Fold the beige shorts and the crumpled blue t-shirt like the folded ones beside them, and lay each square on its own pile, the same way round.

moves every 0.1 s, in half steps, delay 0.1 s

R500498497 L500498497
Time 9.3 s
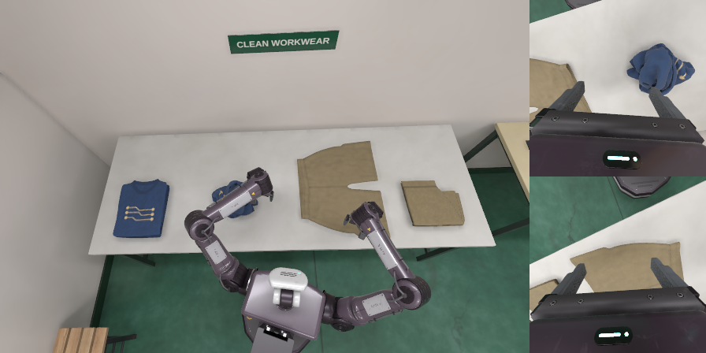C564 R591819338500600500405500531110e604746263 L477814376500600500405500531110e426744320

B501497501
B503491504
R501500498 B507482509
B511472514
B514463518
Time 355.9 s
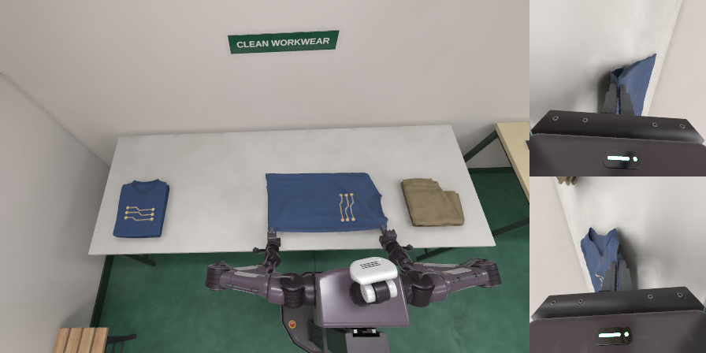C564 R642880354500555583500583445004e695789282 L491879353499556583499417556003e438790280

R499508473503500500500e501512490 L499508473
R500508476 L501508477
R501506480 L501506480
R500504484 L500504484
R499502489 L500504487e501506493
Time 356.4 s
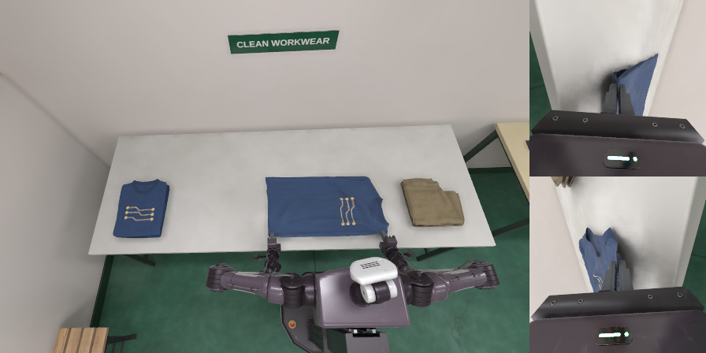C564 R642882347500554584500584446004e694791280 L491882346499555584499416555003e438792280

hold
R500500497
R500500497
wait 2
L500498497
hold
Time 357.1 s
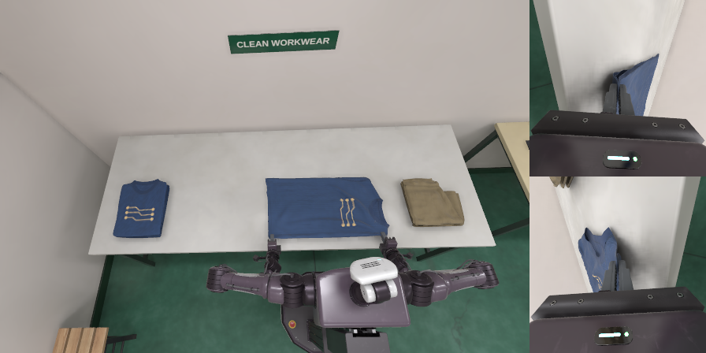C564 R642883346500554584500584446004e694792280 L491883345499555584499416555003e438793279

R500500500
hold
R501498498
R501498498
hold
hold
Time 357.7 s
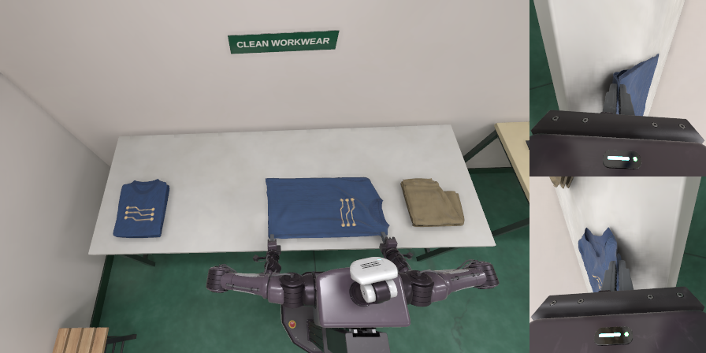C564 R642883346500554584500584446004e694792280 L491883345499555584499416555003e438793279

hold
R498496499500498500510 L500496500502500501510
R498494499500498500522 L500494500502502501522
R500492500500500500500 L500494500
R500492500
L498496499
hold
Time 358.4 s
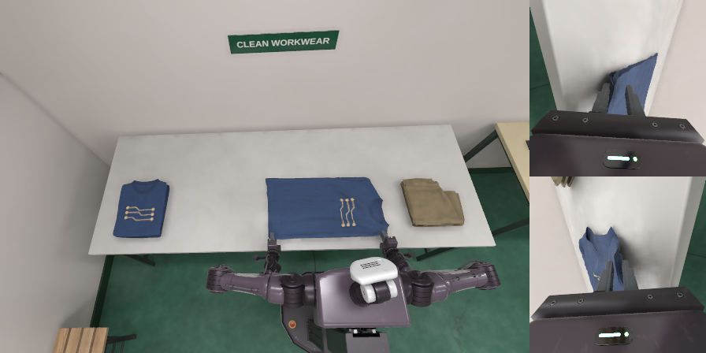C564 R642882346499554584500584446021e695790280 L491882345499555584500416555025e438792278

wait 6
L501500498
L500500500
L500500500
hold
hold
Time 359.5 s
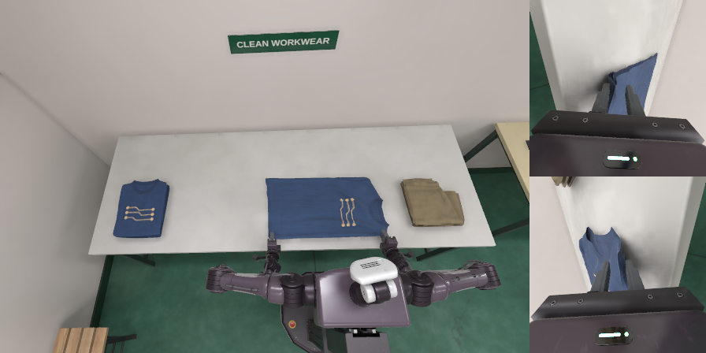C564 R642882346499554584500584446026e695790280 L491882345499555584500416555025e438792278

R500498487 L500498487
R500498476500500500503 L500498476501500498503
R500498466 L499498467
R500496463500500500504 L500496463502500501504
R500496466 L502494464
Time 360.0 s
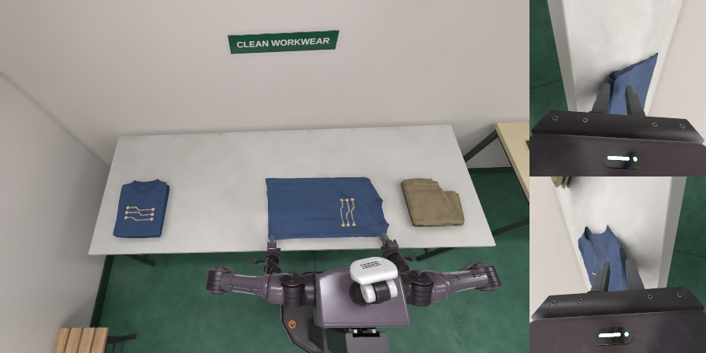C564 R642881341499555584500584445029e695791279 L491882340500554584500416554025e438792277

R501492472501500498504 L502490470500500500505
R499472483 L499472483
R498454496500500500504 L500454494501500498503
R499450502 L499450502498500499500
R500456506497500500500 L500456506
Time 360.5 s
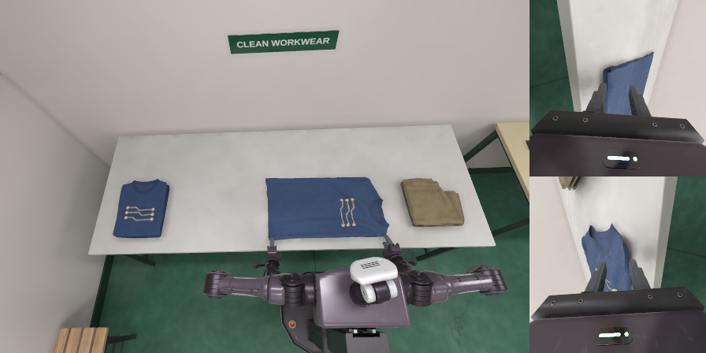C564 R642874336499555584501584445038e696787275 L491874335500554584499416554037e436789274

R501466520 L501466520497500500500
R500476534496500502504 L501476535496500499504
R498482551494500500500 L501480551496500499500
R499482562496500499500 L500482561494500500500
R499484568494500500500 L500484571494500500500
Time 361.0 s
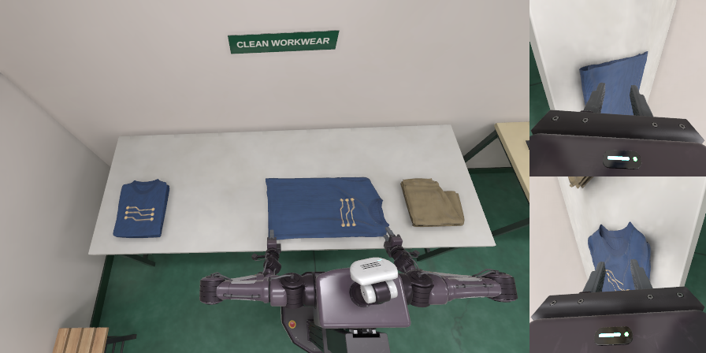C564 R642867346499558582500582442042e697778269 L491867345500557582499418557041e435780269

R500486574494500500504 L499486575494500500505
R500486577496500499500 L499488575
R499488578494498500503 L499488575496502499500
R500488574494498500500 L498488572494502500500
R501486567494500500500 L499486568493500499504
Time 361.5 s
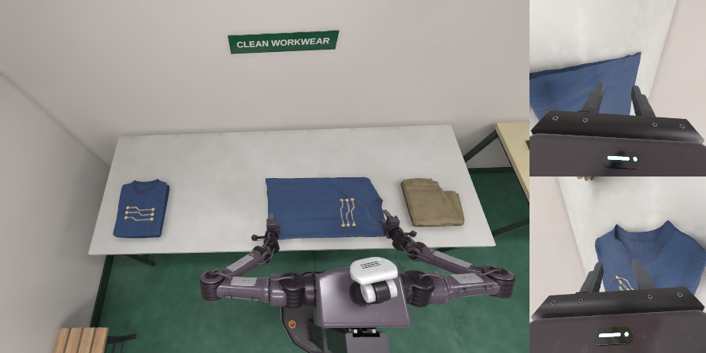C564 R642863368499562579501579438049e697779273 L491863367500561579500421561046e435779272

R497488556490500499500 L501486557490500499500
R496488547486500498504 L502488547486500501500
R499486541477498499500 L502488541476500500500
R501486535469498500500 L500486537469500500504
R502488531466500500500 L497488531466500500500
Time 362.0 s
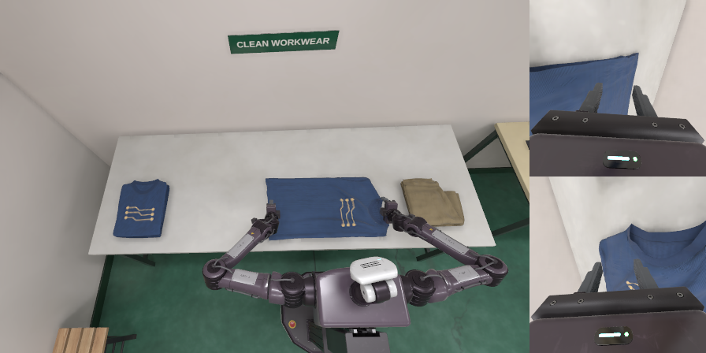C564 R642859383499573569501569427053e696781283 L491859382500572569499431572054e437782282

R502490525464502498503 L496490526465500501500
R501490517464502498500 L498490514465500501500
R500492506464500498500 L499494504465500501500
R501498493464500498500 L501498493465500501500
R502500483466500500500 L500498484466500500500
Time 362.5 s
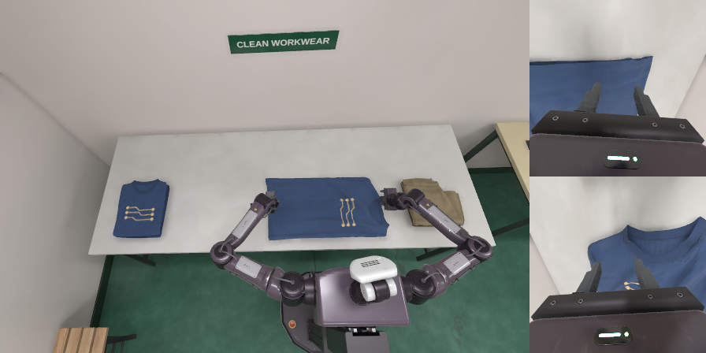C564 R642857389500591541501541409056e689782301 L490857388500591542499458591054e443783300

R500500476466500500500e471490549 L501498477466500500500
R498498475469500500500e471484546 L502498473469500500500e526486543
R498496475473500498500e477482536 L502500473473500501500e523476535
R498498472477500499500e478480531 L499498473477500502500e521478531
R498500472480500499500e482486524 L502498473479500500500e517484523
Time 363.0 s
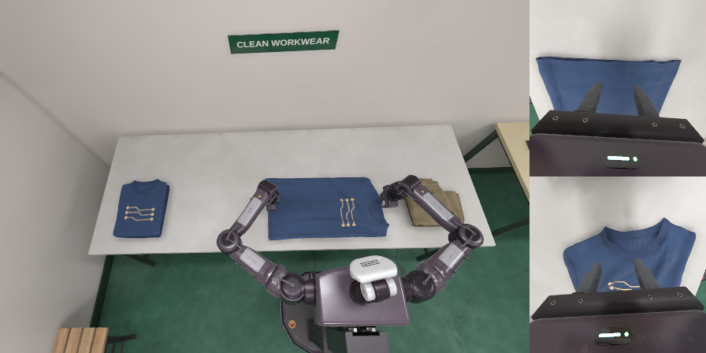C564 R641857383500599513501513401056e683779313 L491857382500599514499486599054e449780311

R501500474484500500500e486492520 L501500474483500498500e516490521
R500498479486500501500e487490515 L501500480487500500500e513486519
R499498483490500499500e488488514 L502498483492500501500e510482513
R499498489e492492509 L501498490e506494511
L500498494e503498508
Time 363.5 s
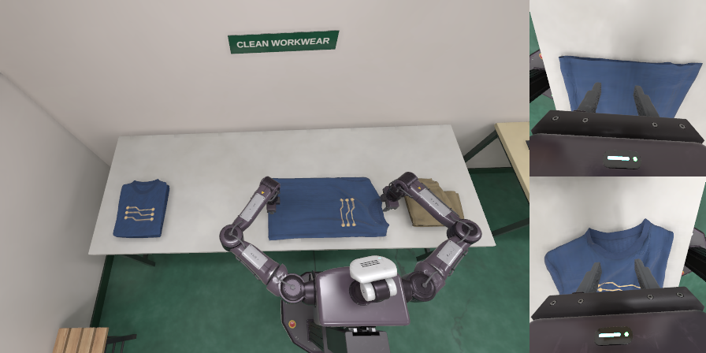C564 R641857378500600500501500400056e680775316 L491857377500600501499499600054e452776315

Le503498508
L500498497500500500500
hold
B505500500
B514500500
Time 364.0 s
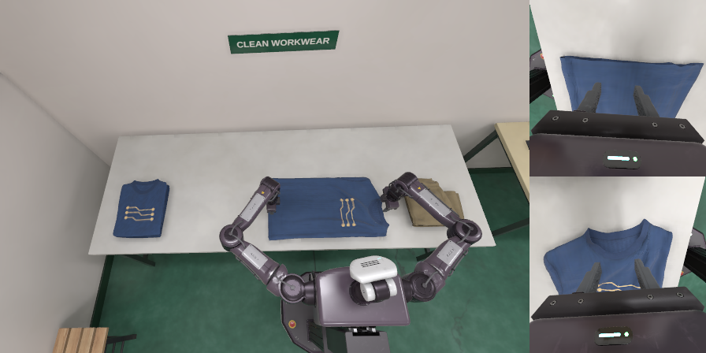C564 R641857377500600500501500400056e680775316 L491857376500600501499499600054e452775315

R499502502499500502500 B524500500
R500504506 B532500500
B538500500
B542500500
R500496494 B542500500
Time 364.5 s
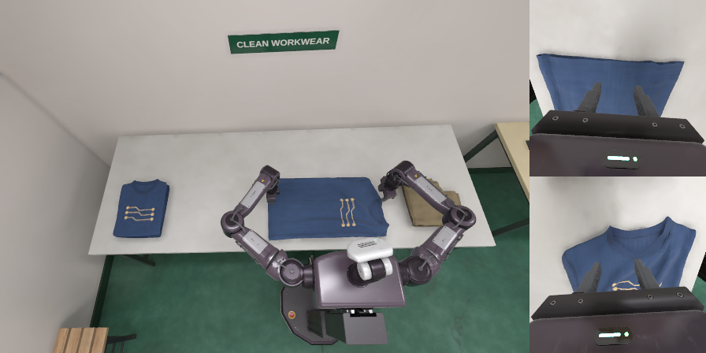C564 R641858394500600500501500400056e679775331 L491857393500600501499499600054e452775330

B539500500
B534500500
B527500500
B519500500
B509500500
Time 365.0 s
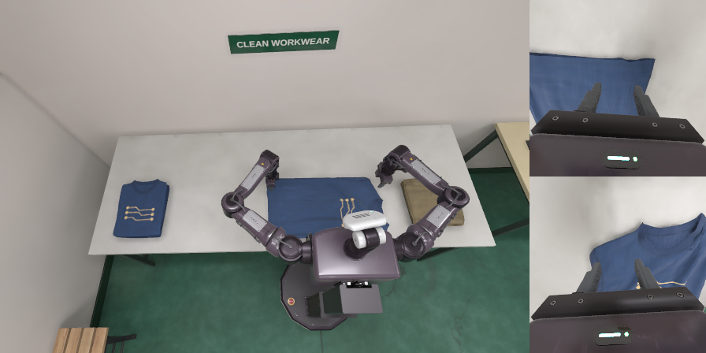C564 R641857413500600500501500400056e680775351 L491857412500600501499499600054e452775349

hold
hold
hold
hold
hold
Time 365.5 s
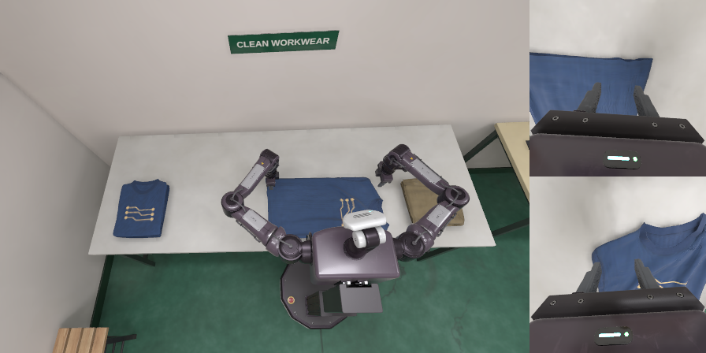C564 R641857413500600500501500400056e680775353 L491857412500600501499499600054e452775351

hold
hold
hold
R500512494e495498506 L498512493e502496507
R497530495e493496508 L498530493e505496507
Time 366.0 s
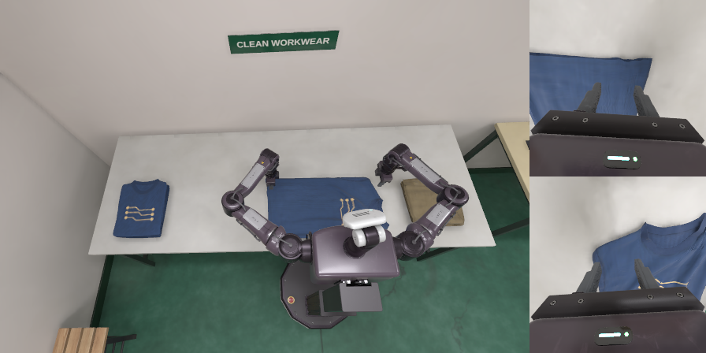C564 R641857414500600500501500400056e680775353 L491857413500600501499499600054e452775352

R495546493e491496511 L497546492e503502505
R497556492e490494512 L496556489e505512510
R498558493e488500516 L496560489
R500558494e487512515 L497560492500500500500
R500560494 L498560496
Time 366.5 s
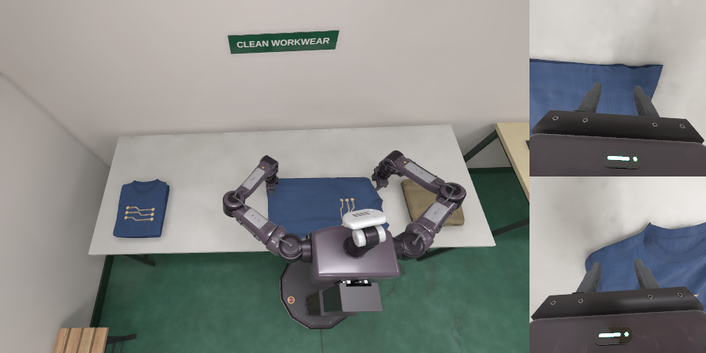C564 R640872413500600500501500400056e678774355 L490872411500600500499500600054e452777352

R501558498 L500558497
R501548498 L501546498
R500534497 L500534497
R500516497 L500518497
R500504497
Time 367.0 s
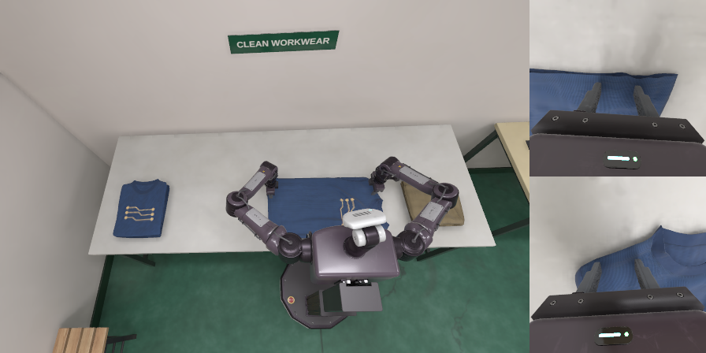C564 R640885413500600499501499400056e675780357 L490885411500600500499500600054e454783354

hold
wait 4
R500500497 L500500497
R500502497 L500502497
L500504497
R501502498 L501504498
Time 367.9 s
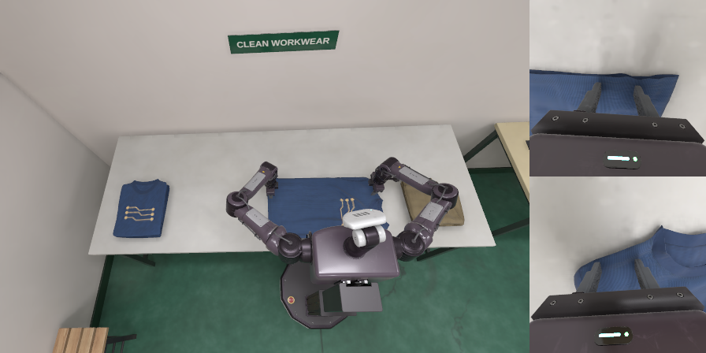C564 R640886412500600500501500400056e675781357 L490886411500600500499500600054e454783354

L500504497
R500502497501500498496 L501502496500500500497
R500502494501500498493 L500502494
R499500492500498500490 L501504493500500500490
R499500492 L499504492
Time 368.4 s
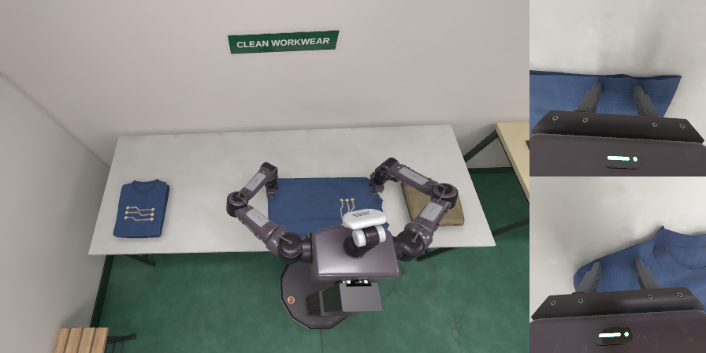C564 R640887412500600500501500400056e675781357 L490887411500600500499500600052e455784354

R501502493 L499504492500500500497
R501504493500502500495
R500504494500502500490 L499506492500500500495
R500502494 L499506492
R500502494500500500497 L499504492500500500496
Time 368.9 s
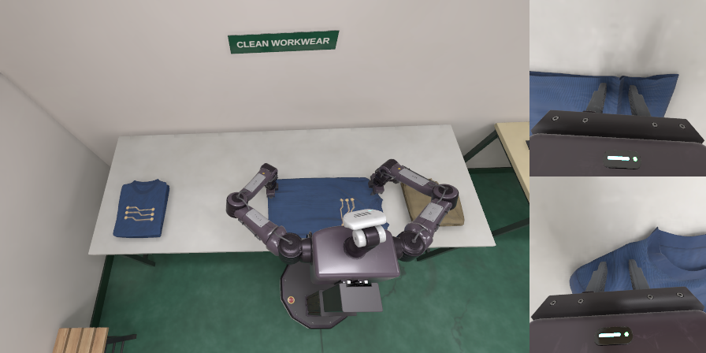C564 R640888411500600500501500400036e676781357 L490888409500600501499499600036e454784354

R500504494 L498504490
R499504492500500500494 L498506490499500502495
hold
R501504493500500500497 L499504492500500500496
R501504490 L498504490
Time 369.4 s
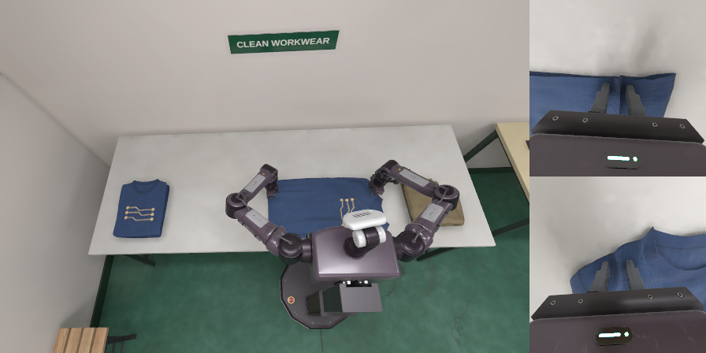C564 R640888410500600500501500400027e676781356 L490888408500600500499500600027e454784353

R501504490500500500494 L498504490500500500495
R501502490 L499504489
R501504493500500500491 L499504492500498500491
R501504496500500500491 L500504494499500502491
R500504497500500500495 L500504497499500502495
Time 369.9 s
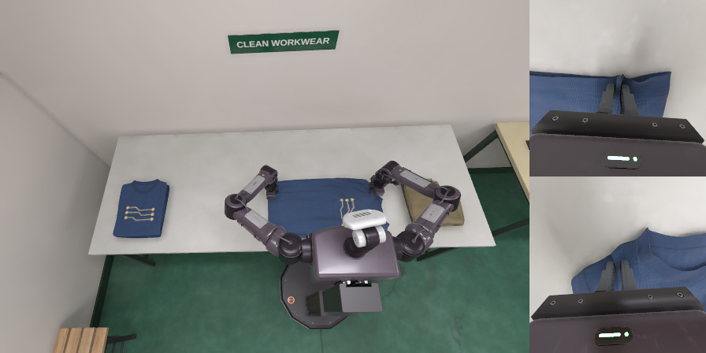C564 R640888408500600500501500400009e677781355 L490888406500600501499499600010e453784352

R501504498498500499495 L500504497498500499495
hold
R500502497 L498504496500500500500
hold
R501504498500500500490 L500504497500500500490
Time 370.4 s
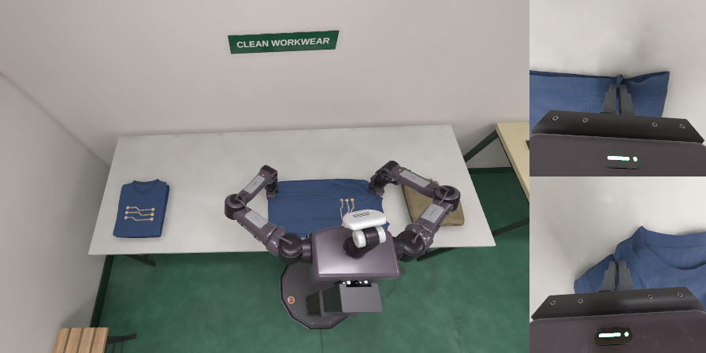C564 R640888408500600500501500400004e677781356 L490888406500600500499500600004e453784352

hold
hold
R500502497
hold
R501504498
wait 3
R501498496 L500498494
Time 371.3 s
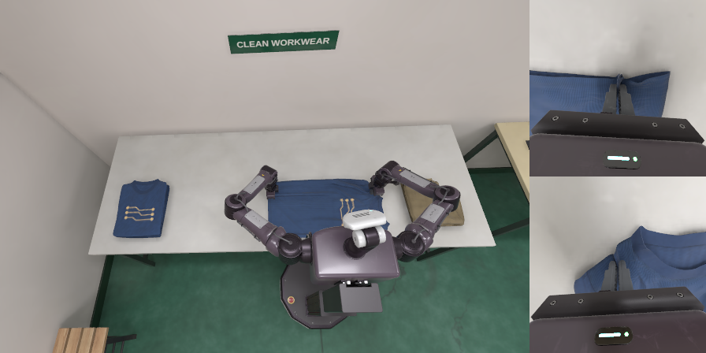C564 R640888408500600500501500400003e677781355 L490888406500600501499499600004e453784352

R501492493500500503500 L499492492498500499500
R500482487502500504500 L499482489498500496500
R500474484500500506500 L499474486500500494500
R500468482499500507500 L499468483501500493500
R501464480501498508500 L497464482501500493500
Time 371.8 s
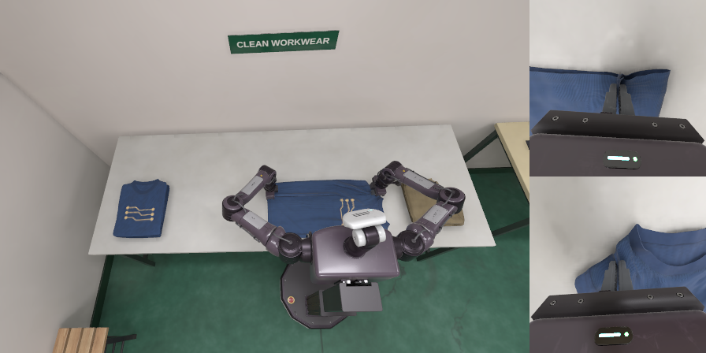C564 R640884406496600500501500400003e680780352 L490884404504600500499500600004e450783349

R501460477501500508500 L498460477499500492500
R501458474499500510500 L499458473499500489500
R501456472499500510500 L499456473499500489500
R502454470501500511500 L499454470499500489500
R502456470501500511500 L499454470501500490500
